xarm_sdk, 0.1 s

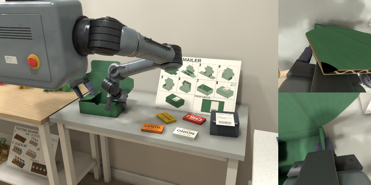R 468 -77 31, 63 3 -78, 4 -100 0, 14. L 430 123 81, 3 -47 -88, 5 -88 47, 72. Base. Camera -689 -658 616, 86 36 -37, 37 -93 -3
right.set_servo_cartesian([467.7, -76.6, 31.3, -179.9, -39.0, 2.3])
right.set_gripper_position(129)
left.set_servo_cartesian([430.3, 122.9, 81.0, 152.0, -0.1, 3.3])
left.set_gripper_position(653)
base.move(0.0, 0.0, 0.0)

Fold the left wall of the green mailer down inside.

right.set_servo_cartesian([465.7, -75.0, 27.1, -179.8, -39.9, 2.4])
right.set_gripper_position(118)
left.set_servo_cartesian([429.0, 123.4, 80.0, 152.0, -0.1, 3.3])
left.set_gripper_position(389)
base.move(0.1, 0.1, 0.0)
